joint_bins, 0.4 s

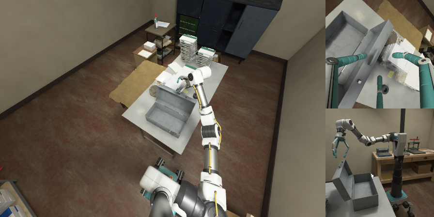R joints 81 -11 -41 59 59 -95 55, 708 232 405, 16 49 -86, 98 -2 18, 78, tips 0 -45 200, 39 23 200, -39 22 200. Torso joints 391. Camera 54 32 1141, 45 26 -85, 50 -87 0

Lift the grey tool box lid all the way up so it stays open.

129 130 130 131 130 125 129 116 128 128 128 128 128 128 128 128 128 128
